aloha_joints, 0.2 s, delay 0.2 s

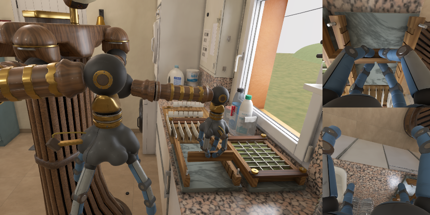R joints 74 95 -81 106 97 -97 -57, 615 -469 323, 0 0 -100, 0 100 0, 195, tips 0 -110 179, 109 0 179, 0 109 179, -109 0 179. L joints -55 86 94 90 -86 -86 42, 730 101 153, -1 1 -100, -22 -98 -1, 23, tips 0 22 178, 20 1 178, -1 -21 178, -21 -1 178. Torso joints 432. Base. Camera 895 -788 697, -41 84 -35, 89 45 4
[-0.966, 1.495, 1.645, 1.577, -1.504, -1.498, 0.738, 0.12, 0.000, 0.022, 0.178, 0.020, 0.001, 0.178, -0.001, -0.021, 0.178, -0.021, -0.001, 0.178, 1.284, 1.660, -1.421, 1.854, 1.695, -1.688, -0.987, 1.00, 0.000, -0.110, 0.179, 0.109, 0.000, 0.179, 0.000, 0.109, 0.179, -0.109, 0.000, 0.179, 0.432, 0.000, 0.000, 0.000]

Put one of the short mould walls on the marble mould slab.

[-0.967, 1.474, 1.659, 1.467, -1.483, -1.469, 0.836, 0.04, 0.000, 0.016, 0.176, 0.013, -0.004, 0.174, 0.004, -0.015, 0.175, -0.014, 0.005, 0.175, 1.285, 1.661, -1.420, 1.855, 1.696, -1.688, -0.986, 1.00, 0.000, -0.110, 0.179, 0.109, 0.000, 0.179, 0.000, 0.109, 0.179, -0.109, 0.000, 0.179, 0.432, 0.000, 0.000, 0.000]
